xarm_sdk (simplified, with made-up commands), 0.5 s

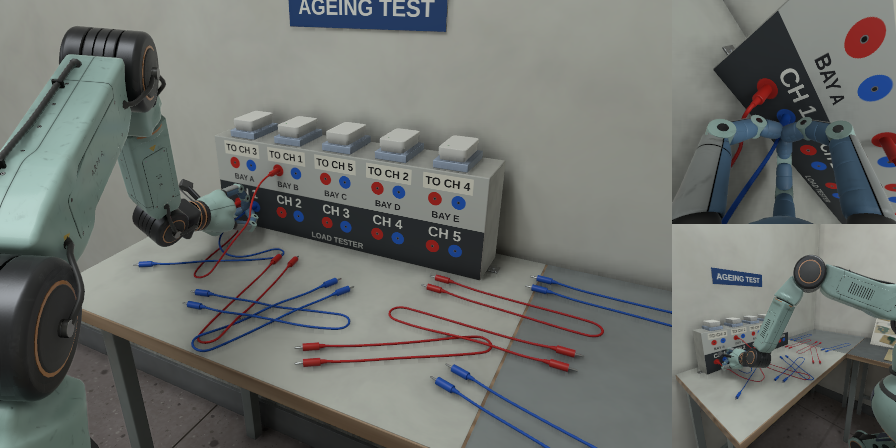R 600 378 55, 95 13 -29, 26 -84 47, 0, tips 0 -10 133, 4 2 131, -9 5 134. Base. Camera -153 -468 546, 71 56 -43, 61 -79 -3
arm.set_servo_cartesian([600.3, 377.6, 55.4, 121.7, -56.1, 70.5])
arm.set_gripper_position(3)
arm.move_thumb(0.0, -10.2, 133.3)
arm.move_index(3.8, 2.0, 130.9)
arm.move_middle(-8.7, 5.4, 134.2)
base.move(0.0, 0.0, 0.0)

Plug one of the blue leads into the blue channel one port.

arm.set_servo_cartesian([585.3, 375.2, 61.9, 121.6, -56.1, 70.7])
arm.set_gripper_position(134)
arm.move_thumb(0.0, -22.8, 132.8)
arm.move_index(18.5, 11.2, 132.7)
arm.move_middle(-19.6, 11.7, 132.8)
